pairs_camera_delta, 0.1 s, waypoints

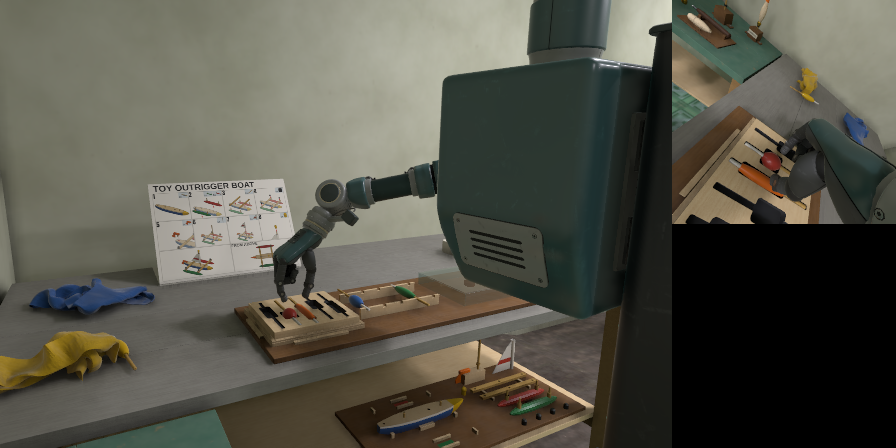R -87 148 991, 0 99 17, -88 8 -48, 20, tips 14 23 124, 15 71 126, 7 43 74, -10 40 66, -21 39 59. Base. Camera 422, 1 -98 -20

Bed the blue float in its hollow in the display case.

position x=+66 y=-9 z=+41 rotation rx=-0.1 ry=+0.1 rz=+0.1 grip=+1 thumb thumb_x=+0 thumb_y=-1 thumb_z=+0 index index_x=+0 index_y=+0 index_z=+0 middle middle_x=+0 middle_y=+0 middle_z=+0 ring ring_x=+0 ring_y=-1 ring_z=+0 little little_x=+0 little_y=+0 little_z=+0 | base forward=+0 left=+0 turn_left=+0.0
